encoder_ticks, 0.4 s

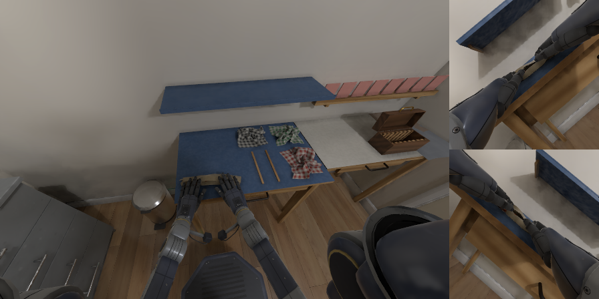R joints 5 -28 -20 101 -29 -6 20, 400 -68 765, 50 11 -86, 84 20 51, 30, tips 56 104 74, 27 143 97, 4 154 102, -18 145 98, -40 123 85. L joints -2 -28 -15 101 -39 -7 33, 400 77 765, 50 -11 -86, -84 19 -51, 30, tips 56 -104 74, 27 -143 97, 5 -153 102, -18 -145 97, -40 -123 85. Torso joints 584. Base. Head -9 49. Camera 108 -11 1443, 65 -10 -75, -15 -99 0
2106,1725,1822,3192,1713,1976,2280,30,56,104,74,27,143,97,4,154,102,-18,145,98,-40,123,85,2028,1731,1878,3198,1605,1964,2423,30,56,-104,74,27,-143,97,5,-153,102,-18,-145,97,-40,-123,85,584,0,0,2048,1951,2602

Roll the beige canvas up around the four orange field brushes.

2111,1724,1819,3187,1711,1982,2280,29,56,105,74,27,143,97,5,153,102,-18,144,98,-40,123,85,2032,1732,1877,3192,1604,1969,2423,29,56,-104,74,27,-143,97,4,-153,103,-18,-145,97,-40,-123,85,584,0,0,2048,1950,2602
